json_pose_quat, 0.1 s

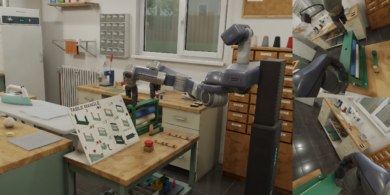R 676 -146 213, 0 0 -100, 54 -84 0, 27, tips 13 25 124, 24 67 125, 6 67 125, -10 42 56, -22 41 51. L 641 106 214, 0 0 -100, -54 84 0, 27, tips 18 -24 125, 25 -66 125, 6 -66 125, -10 -43 56, -22 -42 51. Base. Camera -436 1483 644, 57 -79 -22, -81 -59 3
{"right": {"position": [0.676, -0.146, 0.213], "rotation": [0.002, 0.959, 0.282, 0.000], "gripper": 0.027, "thumb": [0.013, 0.025, 0.124], "index": [0.024, 0.067, 0.125], "middle": [0.006, 0.067, 0.125], "ring": [-0.010, 0.042, 0.056], "little": [-0.022, 0.041, 0.051]}, "left": {"position": [0.641, 0.106, 0.214], "rotation": [0.001, 0.282, -0.959, 0.001], "gripper": 0.027, "thumb": [0.018, -0.024, 0.125], "index": [0.025, -0.066, 0.125], "middle": [0.006, -0.066, 0.125], "ring": [-0.010, -0.043, 0.056], "little": [-0.022, -0.042, 0.051]}, "base": [0.000, 0.000, 0.000]}

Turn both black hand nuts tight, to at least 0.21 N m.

{"right": {"position": [0.677, -0.145, 0.212], "rotation": [0.000, 0.927, 0.374, -0.001], "gripper": 0.032, "thumb": [0.014, 0.021, 0.124], "index": [0.024, 0.070, 0.125], "middle": [0.006, 0.070, 0.125], "ring": [-0.011, 0.042, 0.056]}, "left": {"position": [0.642, 0.107, 0.213], "rotation": [0.004, 0.372, -0.928, -0.003], "gripper": 0.032, "thumb": [0.018, -0.021, 0.124], "index": [0.024, -0.070, 0.125], "middle": [0.006, -0.070, 0.125], "ring": [-0.011, -0.043, 0.056], "little": [-0.021, -0.042, 0.051]}}
